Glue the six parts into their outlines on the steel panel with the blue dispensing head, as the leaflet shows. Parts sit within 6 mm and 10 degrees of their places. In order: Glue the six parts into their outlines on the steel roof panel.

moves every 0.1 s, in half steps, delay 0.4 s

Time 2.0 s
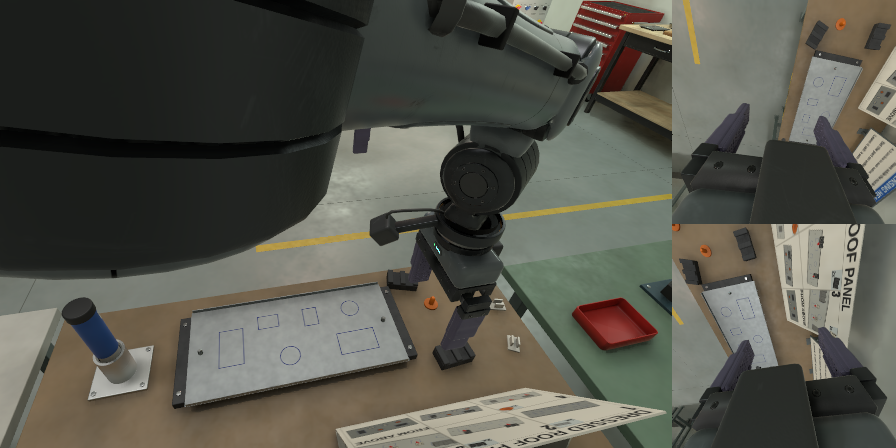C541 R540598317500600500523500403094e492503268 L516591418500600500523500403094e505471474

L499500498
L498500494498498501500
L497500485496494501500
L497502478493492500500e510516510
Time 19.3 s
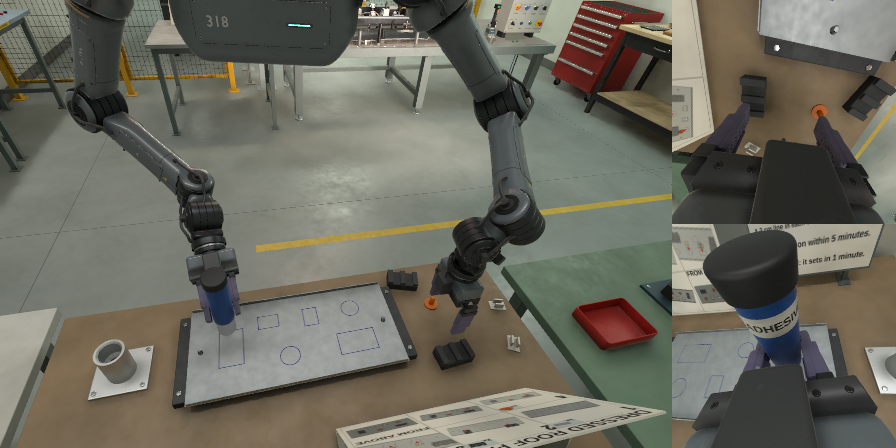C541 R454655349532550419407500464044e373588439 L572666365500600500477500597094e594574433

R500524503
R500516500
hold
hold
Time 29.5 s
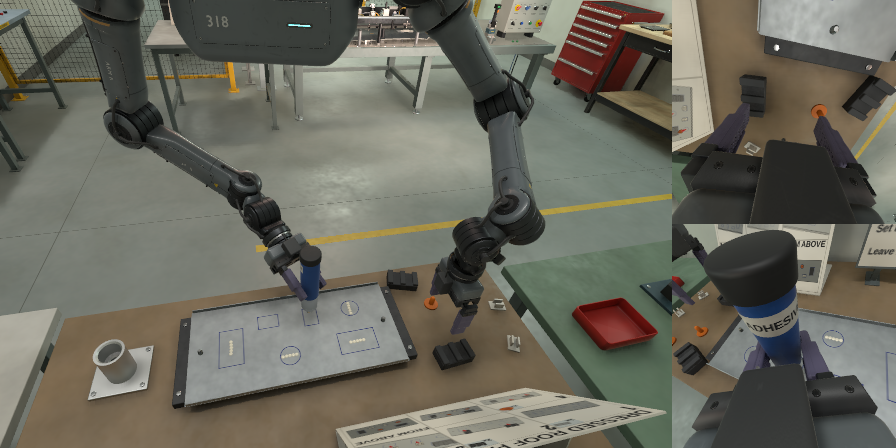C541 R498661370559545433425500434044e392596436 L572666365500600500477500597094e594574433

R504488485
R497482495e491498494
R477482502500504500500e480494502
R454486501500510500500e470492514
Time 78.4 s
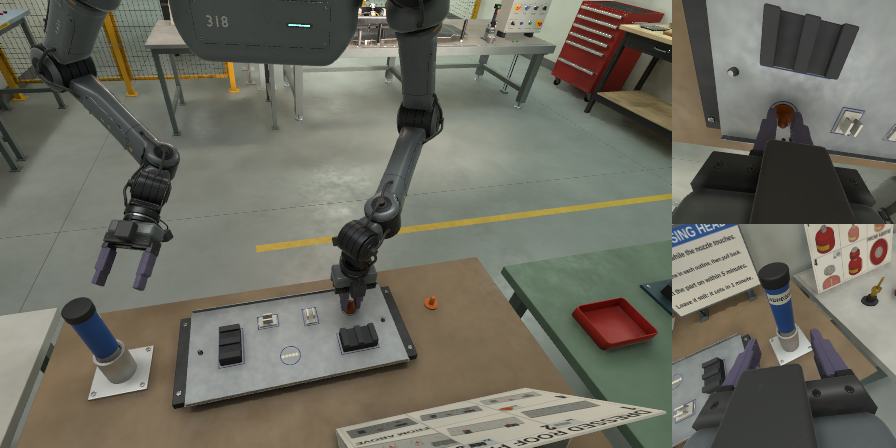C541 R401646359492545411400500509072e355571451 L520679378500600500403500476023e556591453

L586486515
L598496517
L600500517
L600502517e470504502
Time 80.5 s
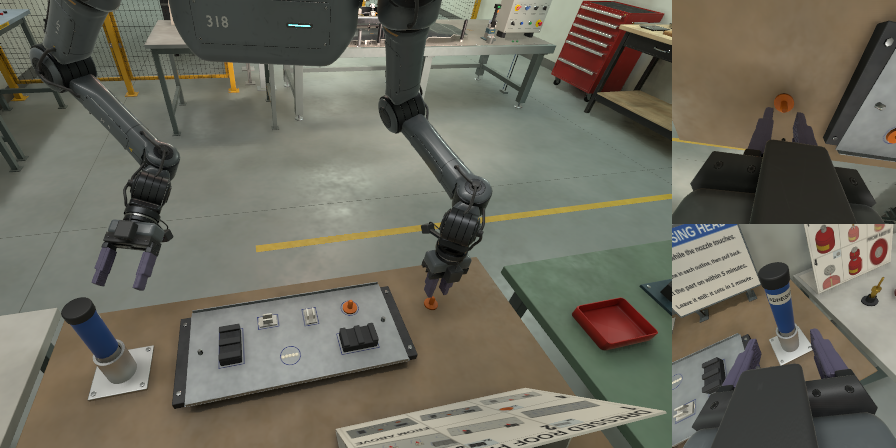C541 R401646359492545411400500509072e355571451 L573677388500600500403500476031e547590461

L500512500
hold
hold
hold
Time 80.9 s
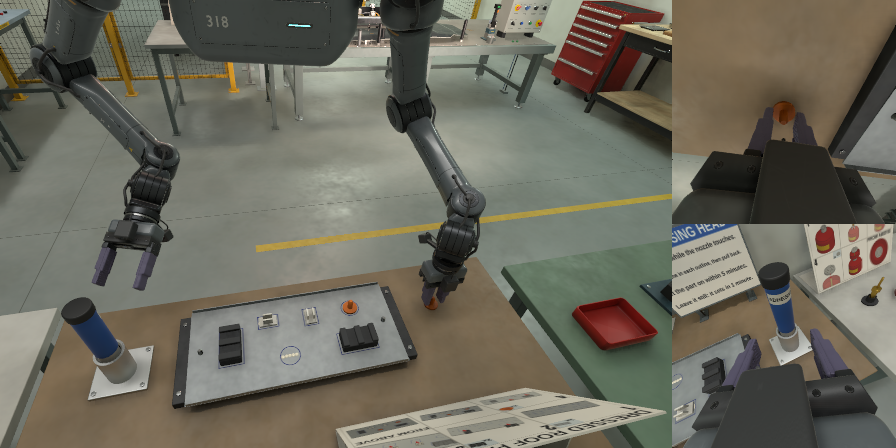C541 R401646359492545411400500509072e355571451 L573686387500600500403500476031e552590460

hold
hold
hold
L497502500
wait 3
L500488500
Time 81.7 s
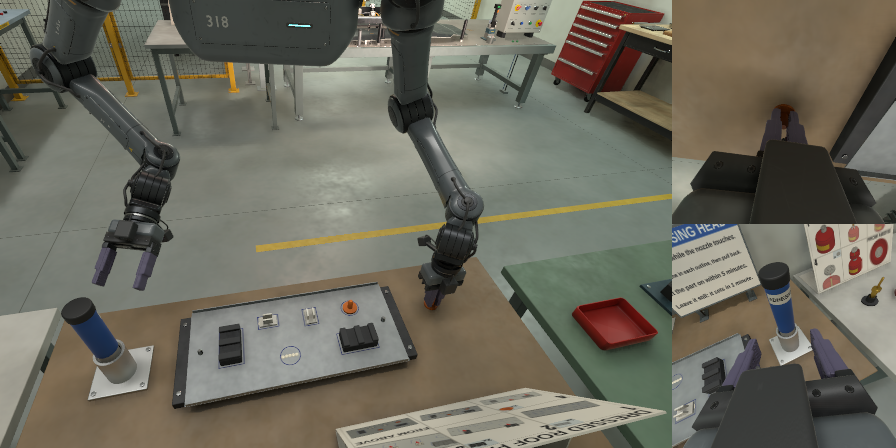C541 R401646359492545411400500509072e355571451 L573687387500600500403500476012e552590460

L500474500
L500458500
L497446500
L477440489
L455446478
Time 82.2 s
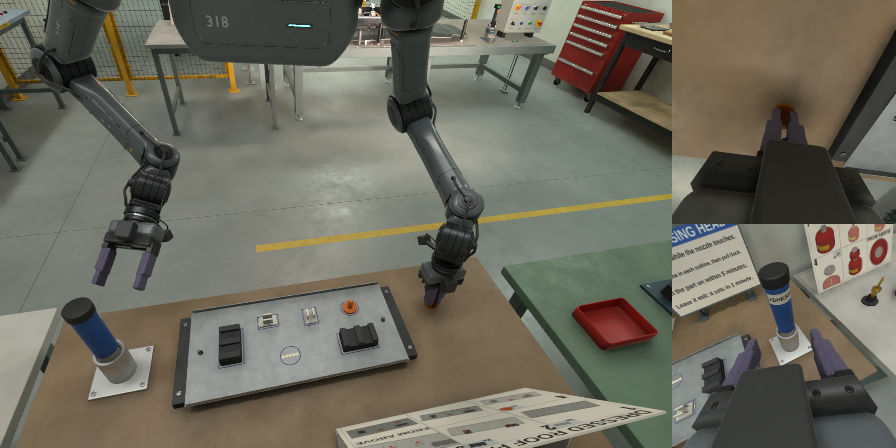C541 R401646359492545411400500509072e355571451 L573685387500600500403500477012e551590461

L431468465
L414490458
L404498455
L404500455
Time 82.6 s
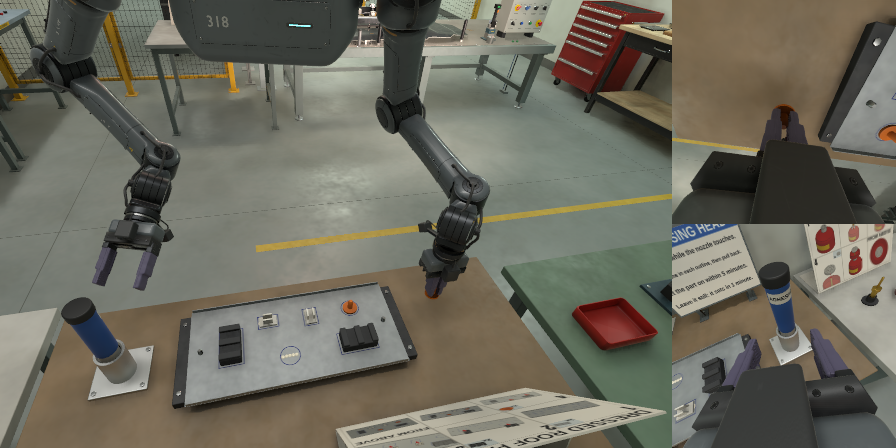C541 R401646359492545411400500509072e355571451 L570674386500600499403500476012e545591461

L406500454
L406500454
L405500457
L405500457
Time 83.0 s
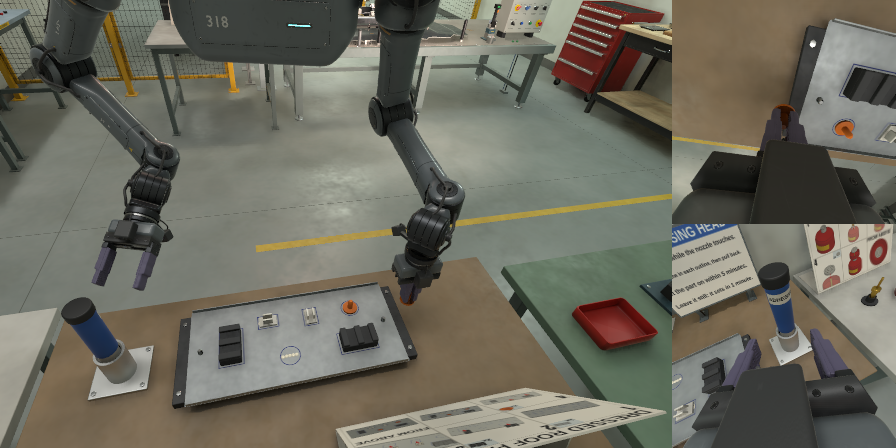C541 R401646359492545411400500509072e355571451 L551671377500600500403500476012e540592458

L406500454
L406500454
L407498456
L405498457
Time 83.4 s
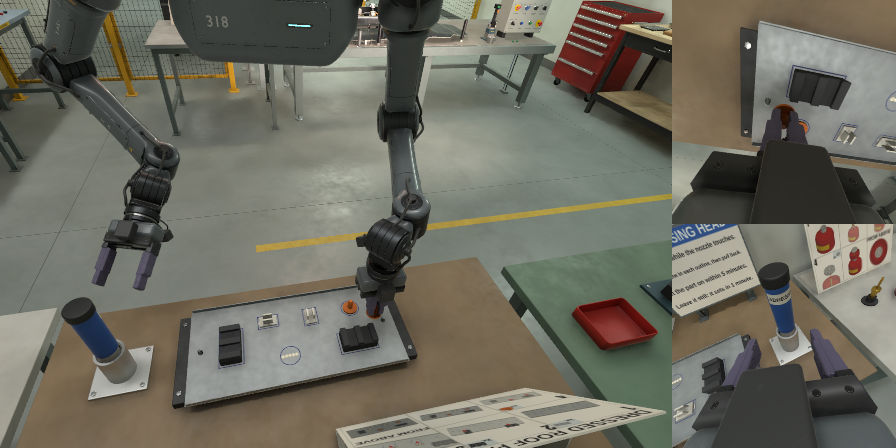C541 R401646359492545411400500509072e355571451 L530671367500600500403500476012e544594452

L404500455
L407502456
L415512460
L430522467
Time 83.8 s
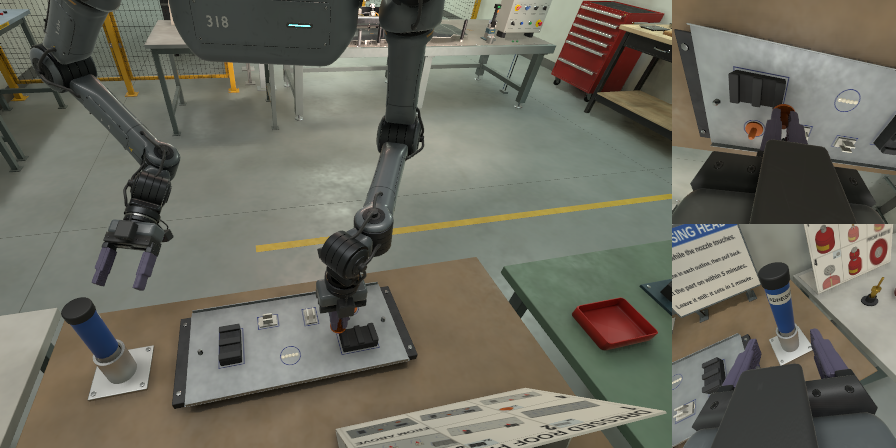C541 R401646359492545411400500509072e355571451 L509671357500600500403500476012e544598439

L459528480
L485528493
L497518500
L500506500
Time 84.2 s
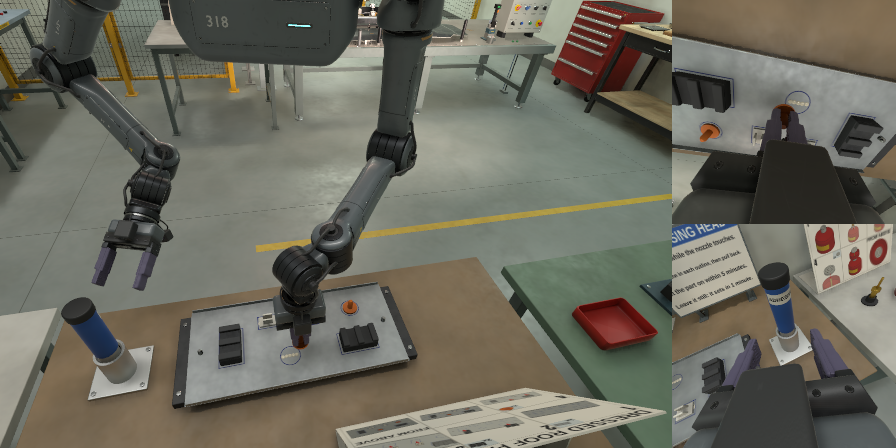C541 R401646359491545411400500509072e355571451 L488674347500600500403500476012e536599420

hold
hold
hold
hold
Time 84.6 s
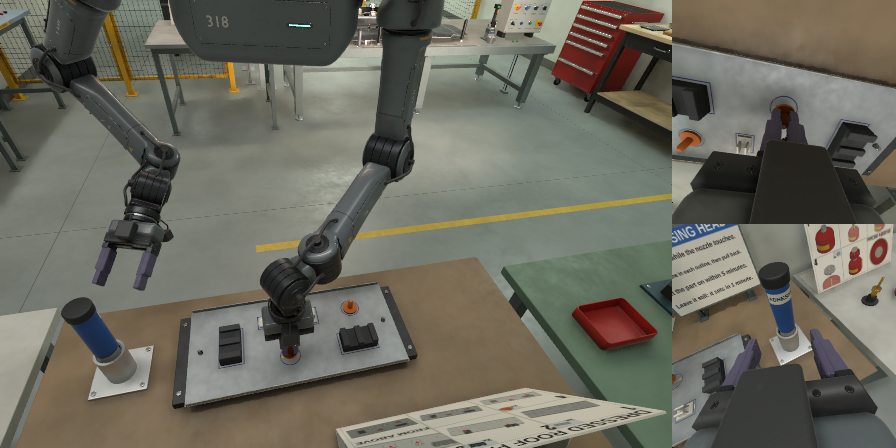C541 R401646359492545411400500509072e355571451 L486678346500600500403500476012e536599418

L500508500
L500516500e505498487
L500518500
L500514497
L498512501
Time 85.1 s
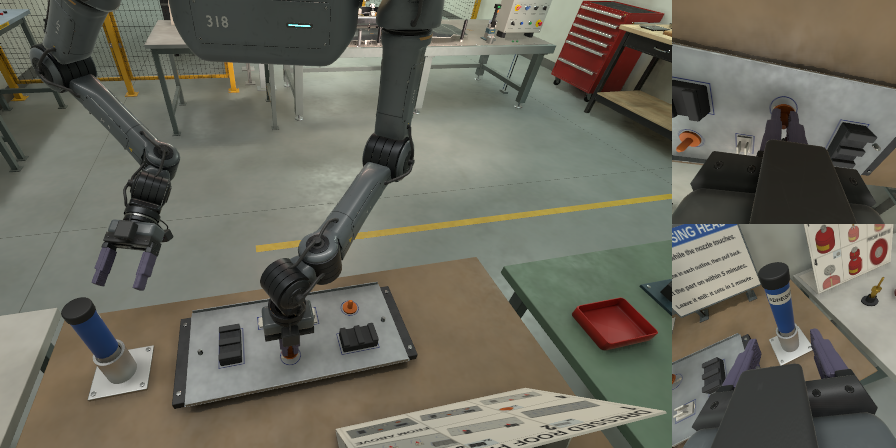C541 R401646359492545411400500509072e355571451 L486678346500600500403500476012e536599417

L498508501500500500511
L500506500
hold
hold
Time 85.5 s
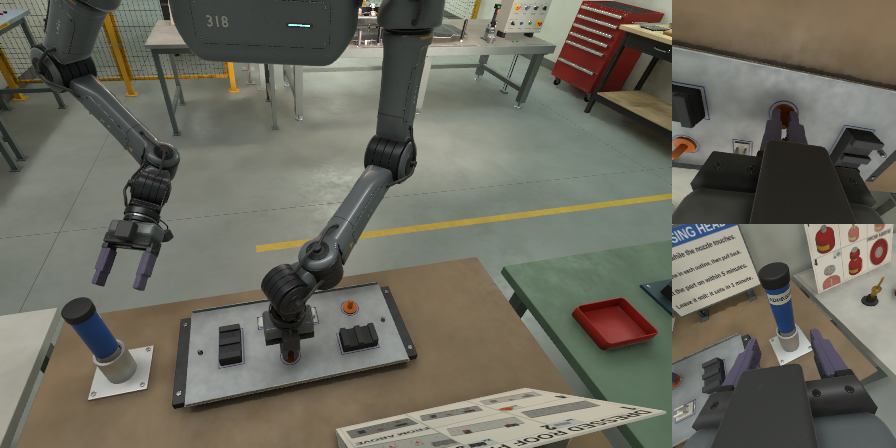C541 R401646359492545411400500509072e355571451 L486682346500600500403500476012e536598415

hold
hold
hold
hold
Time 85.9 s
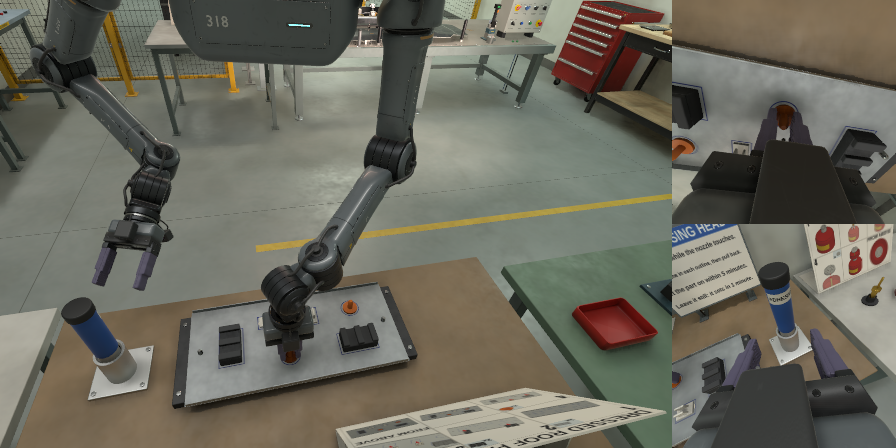C541 R401646359492545411400500509072e355571451 L486683346500600500403500476023e536598415

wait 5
L502486499
L502470499
L501456502
L501446502500500500540
L506436505500500500540
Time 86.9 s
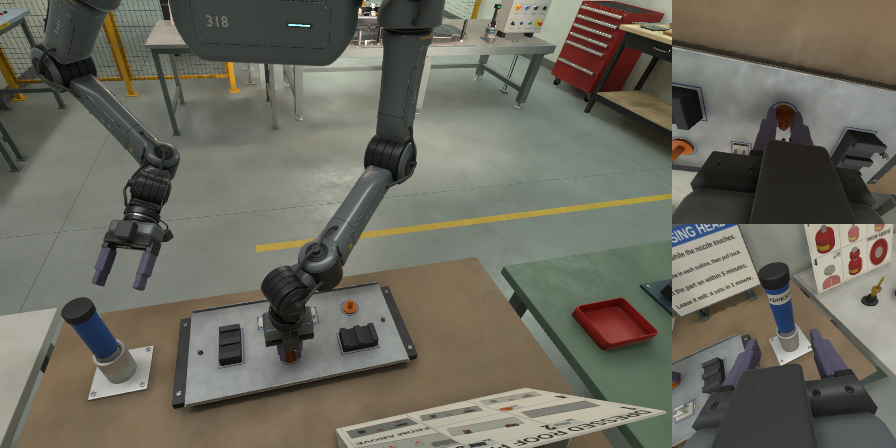C541 R401646359492545411400500509072e355571451 L486682346500600500403500477023e536598415

L517432510500500500540
L537436521502500499540
L551444527502500499540
L555454532502500499539
